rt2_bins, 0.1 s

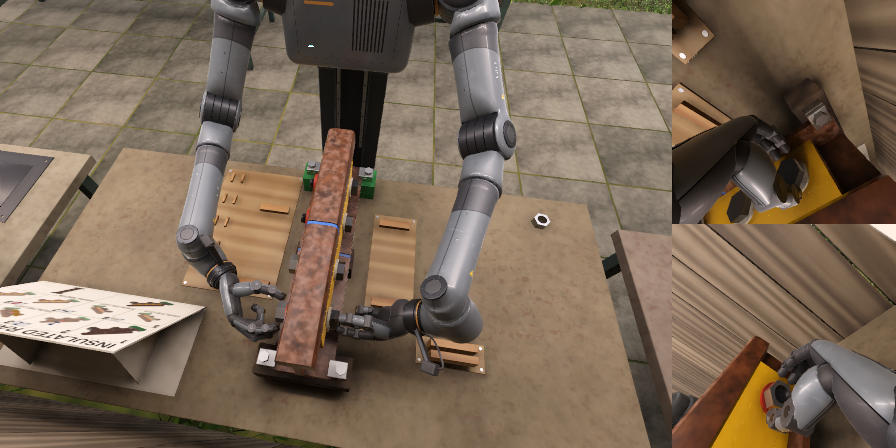R 660 -65 115, 1 100 0, 100 -1 -6, 46, tips 17 15 123, 26 78 125, 6 78 124, -13 40 67. L 661 72 111, 0 -100 -1, 7 -1 100, 46, tips 17 -15 123, 26 -78 125, 6 -77 124, -13 -41 66. Base. Camera 840 87 795, -51 -8 -86, -15 99 0

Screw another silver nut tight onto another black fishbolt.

0 128 128 128 128 115 128 131 128 128 128 128 128 128 128 128 128 128 128 128 128 128 128 127 143 128 132 128 128 128 128 128 128 128 128 128 128 128 128 128 128 128
